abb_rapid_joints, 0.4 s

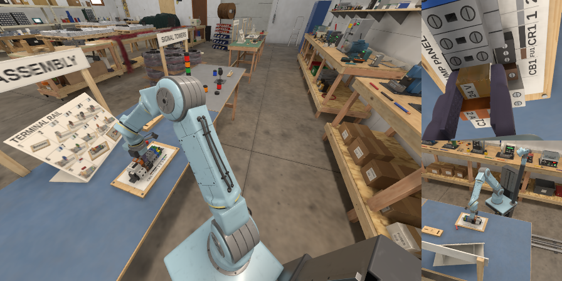R joints 7 32 28 102 -34 59 -109, 550 108 939, 0 1 -100, -86 -51 0, 27. Torso joints 471. Base. Camera 5 132 1465, 58 -46 -67, -62 -78 0
MoveAbsJ [7.3,32.2,27.6,101.7,-33.7,59.2,-108.7], vmax, fine, tool0;
g_MoveTo 26.9;
Set_torso [471.3];
Set_base [0.0,0.0,0.0];

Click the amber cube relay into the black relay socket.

MoveAbsJ [7.7,32.0,27.9,101.7,-33.4,59.3,-109.0], vmax, fine, tool0;
g_MoveTo 42.0;
